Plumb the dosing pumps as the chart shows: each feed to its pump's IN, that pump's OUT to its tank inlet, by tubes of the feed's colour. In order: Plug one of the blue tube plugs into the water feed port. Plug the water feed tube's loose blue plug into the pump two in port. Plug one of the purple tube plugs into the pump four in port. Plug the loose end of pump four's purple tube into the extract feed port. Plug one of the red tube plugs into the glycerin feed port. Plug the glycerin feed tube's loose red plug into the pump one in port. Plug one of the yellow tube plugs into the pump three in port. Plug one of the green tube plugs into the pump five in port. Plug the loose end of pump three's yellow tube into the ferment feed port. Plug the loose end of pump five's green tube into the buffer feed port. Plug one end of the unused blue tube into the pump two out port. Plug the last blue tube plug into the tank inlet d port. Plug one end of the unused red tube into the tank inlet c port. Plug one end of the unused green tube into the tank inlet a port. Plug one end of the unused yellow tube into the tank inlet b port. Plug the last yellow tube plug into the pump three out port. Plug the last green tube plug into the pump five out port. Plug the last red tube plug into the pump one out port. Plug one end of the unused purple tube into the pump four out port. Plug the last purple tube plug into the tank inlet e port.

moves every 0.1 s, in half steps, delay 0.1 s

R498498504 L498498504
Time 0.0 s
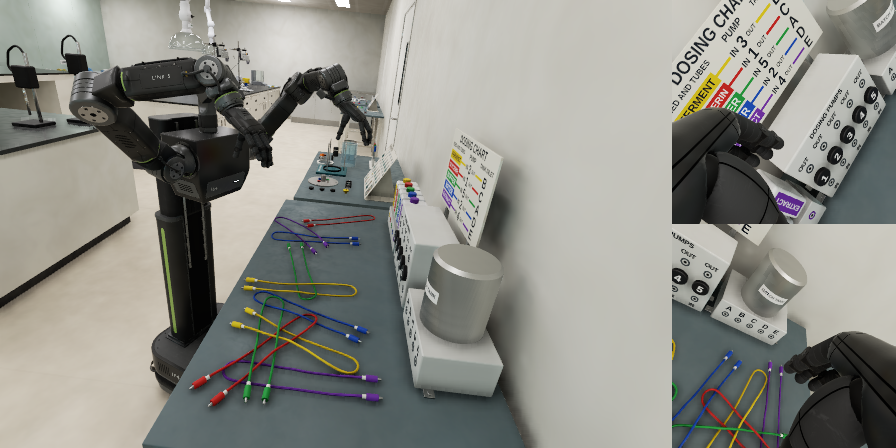C524 R453554458500600500589500455081t513490603i518589604m503590605r489590602l476588586e359530469 L517553534500600500411500545081t513510603i518411604m503410605r489410602l476412586e466523613

Lm500501500
Li498500500m500516499r500509501l500502501
Li497500500m500537488r500536496l502520506
L500500503i496500500m501547468r502554473l505545497
Li497500500m502536463r502544457l506552473
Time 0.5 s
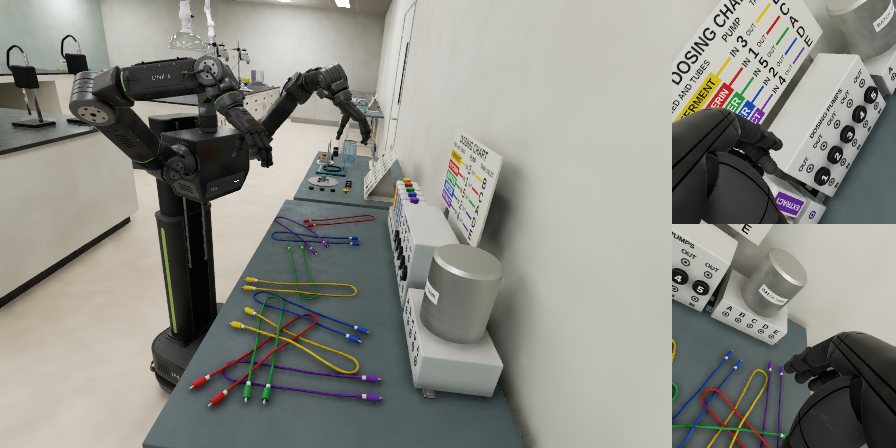C524 R453554458500600500589500455081t513490603i518589604m503590605r489590602l476588586e359530469 L517553534500600500411500545073t513510603i516411604m503438599r489434602l477424590e466523613

Lm501516473r502521462l504533460
Li499500500m501504488l502511468
Lm500501494l500500488
Lm500500496r500500498l501500498
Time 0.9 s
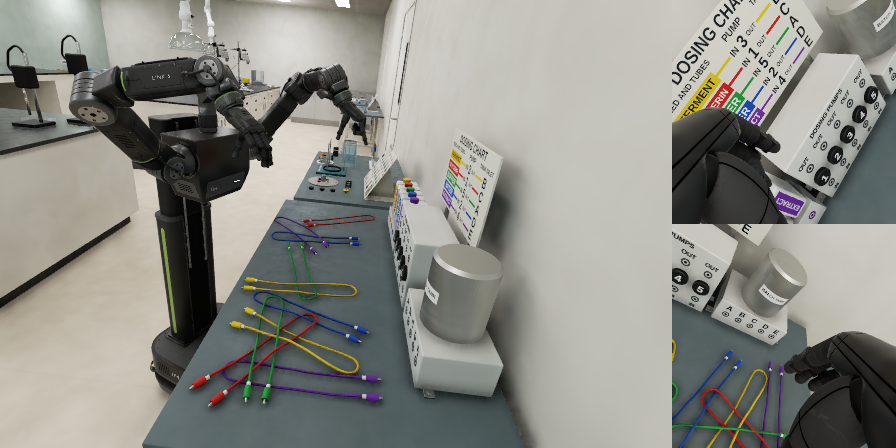C524 R453554458500600500589500455081t513490603i518589604m503590605r489590602l476588586e359530469 L517553534500600500411500545061t513511603i513411604m505463566r491467560l482468553e466523613

Rm500499500 Lm500500497r500500498l500500498
Ri498500500m500484499r500491501l500498501 Ll500500498
Ri496500500m500463488r500464495l502480506 Lr500500498
Ri496500500m501453468r502446473l505455497 Ll500499499
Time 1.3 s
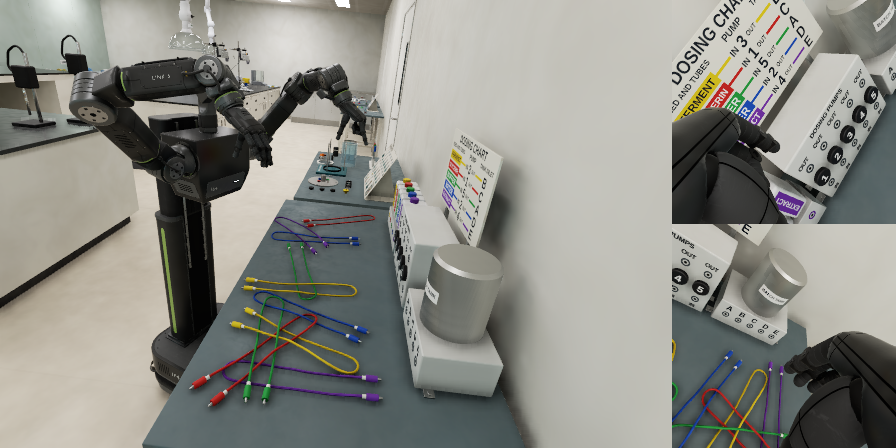C524 R453554458500600500589500455081t513490603i517589604m503580605r489584603l476586587e359530469 L517553534500600500411500545061t513511603i513411604m505463562r491467557l482468551e466523613

Ri497500500m502464463r502456456l506448473
Rm501484473l503467461 Lr500499499
Rm501496488l502489470
Rm500499494l500500486
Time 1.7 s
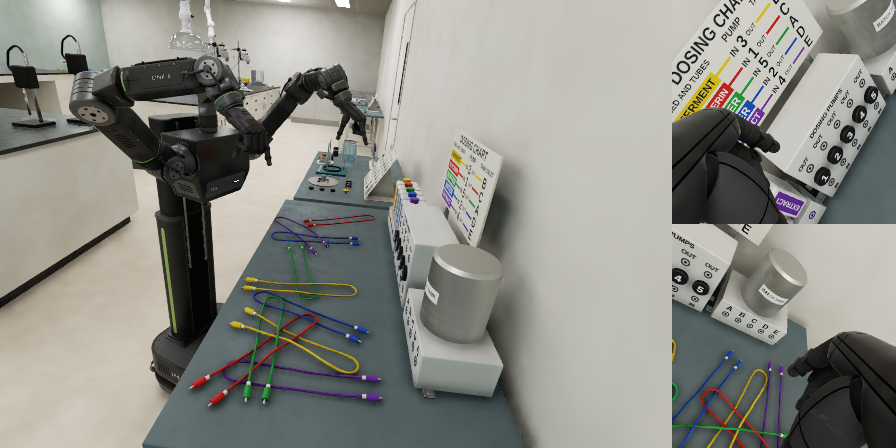C524 R453554458500600500589500455061t513490603i513589604m505537568r491533561l482532559e359530469 L517553534500600500411500545061t513511603i513411604m505463562r491466556l482467550e466523613

Rm500500496r500501495l501501495 Li500501500
R500496503t500506501i500495501r500501496 L498494504t500494501i500506501
R500490503t500509500i500490498 L498490504t500491499i500510497
R500488503t500512495i500488494 L497488502t500489496i500515490
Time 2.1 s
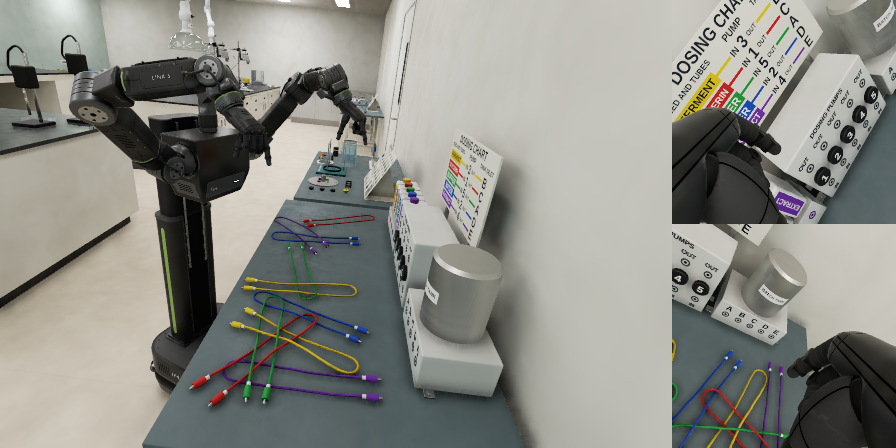C524 R453554458500600500589500455056t513493604i513586605m505537563r491534556l482533551e359530469 L517552534500600500411500545056t513507604i513415605m505463562r492466556l482467550e466523613

Rt500513488i500487487 Lt500488489i500513487
Rt500511488i500489489 Lt500488488i500510490
Rt500511491i500490493 L500498503t500488491i500510496
Rt501511496i501490498 Lt501489495i501510499
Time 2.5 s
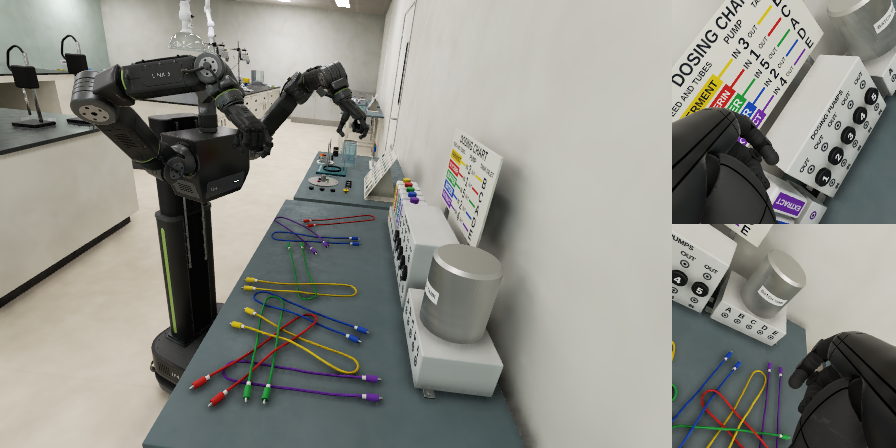C524 R453553458500600500589500455032t513508593i513568593m505537563r491534556l482533550e360530469 L516551534500600500411500545031t513492594i513432592m505463562r492466556l482467550e465523612

Rt501509498i501489499 Lt501490498i501510500
Rt501510499i500495500 Lt501490499i501505499
Ri501495500 Lt500496500i500503499r500500499
R496496505t500504498i501493497m500500499r500500499l500500499 L498498504t500490497i502513494m500500498r500500498l500500498
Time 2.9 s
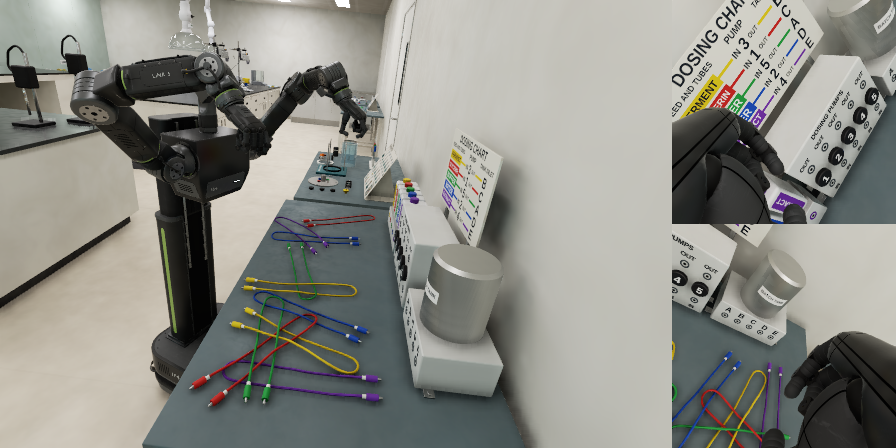C524 R453553458500600500589500455015t514520590i514558592m505537563r491534556l482533550e360530469 L517551534500600500411500545014t514480590i514442591m505463562r492466556l482467550e465523612

Rt499495500i500498500m501500500r501500500 L497498507t500503500i500502500m500501500r500500499l500501500
Rt500499501r501500500 Lt501500500m500500501r500500501
Rt501505499i501494498m500500499r500500499 Lt501494498i501504499m501500500r500500499l501500500
Rt502518493i503483491m500500497r499500498l500500498 Lt500499500i499497501m500499500r500500501l501500501
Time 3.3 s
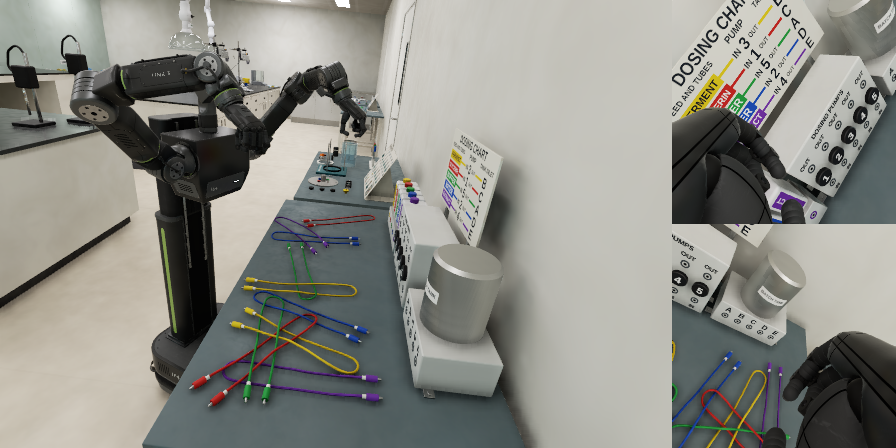C524 R453553458500600500589500455013t514520591i514556591m506537562r492534555l482533550e359529470 L516551534500600500411500545010t514478590i515446591m505464562r492466555l482468550e465523613

Rt501501500i500501501m499500500r499500500l500500501 Lt500501501
Rt500496502m500500501r500500501 Li499495502r500500501
Ri497511505l500500501
R498492504i498505501m500500501e503494500 L498492504e500494497
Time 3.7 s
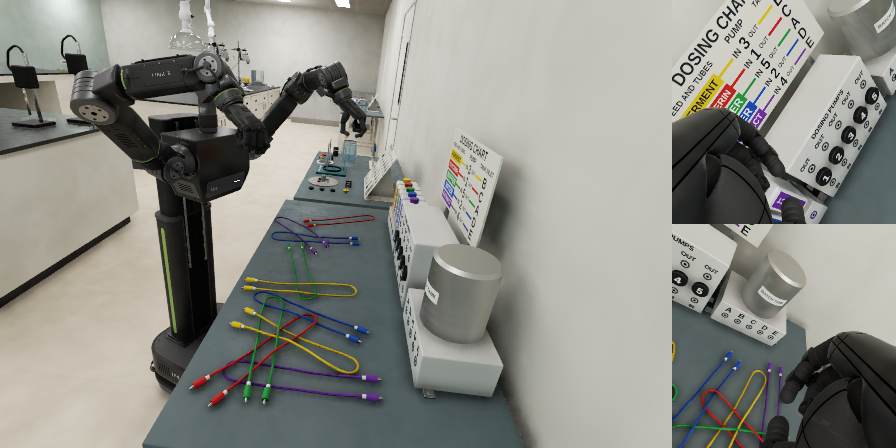C524 R453553458500600500589500455007t515525590i516553591m505537562r492534555l482533550e359529470 L516551534500600500411500545010t514477591i514444591m505463562r492466556l483468550e465523613

R498480504e503482500 L498480504e500484497
R498466504e503468500 L500468503e500470497
R498454504e503456500 L498454501e502458496
R500444503e503448500 L497444502e502450496
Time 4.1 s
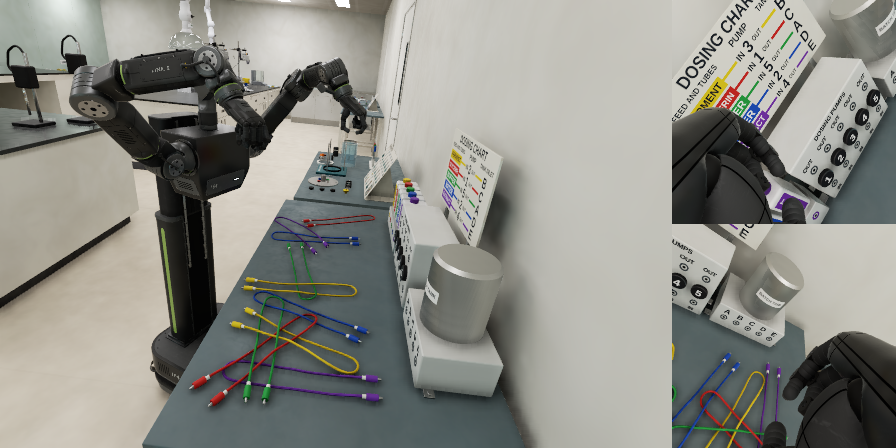C524 R453549458500600500589500455011t514523591i515556592m505537562r492534555l482533550e359527470 L517547534500600500411500545011t515477591i515444592m505463562r492466556l483468550e465520613

R500436503e506444501 L498436504e501448494
R500438503e506444501 L498438504e500448497
R498440504e504444502 L500440503e502448496
R498444504e503446500 L500444503e502448496
